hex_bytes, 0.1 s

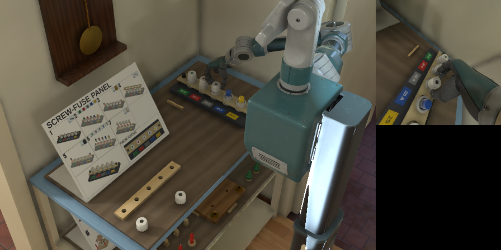R 111 1203 1572, 1 100 0, -79 1 62, 41, tips 16 19 124, 23 75 125, 6 75 125, -10 39 64, -22 39 58. Base. Camera 1309, 0 67 74, 100 0 0

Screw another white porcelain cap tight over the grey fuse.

7F68067F77F77FE69291A800800800800800800800800800800800800800800800800800800
